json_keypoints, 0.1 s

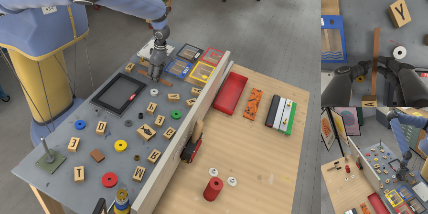R 651 158 47, 1 1 -100, 9 -100 -1, 9, tips 0 -15 177, 15 17 178, -15 17 178. Base. Camera 1172 -742 938, -32 60 -73, 82 56 11
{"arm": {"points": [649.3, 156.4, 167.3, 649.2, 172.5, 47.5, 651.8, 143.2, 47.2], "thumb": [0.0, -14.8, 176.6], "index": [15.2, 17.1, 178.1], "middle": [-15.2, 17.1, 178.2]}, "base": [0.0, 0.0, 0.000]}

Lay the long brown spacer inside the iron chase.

{"arm": {"points": [635.0, 136.3, 198.1, 643.1, 151.9, 79.0, 642.3, 131.9, 78.0], "thumb": [0.0, -6.9, 173.6], "index": [15.2, 10.5, 176.0], "middle": [-15.2, 10.6, 176.1]}, "base": [-0.1, 0.1, 0.001]}
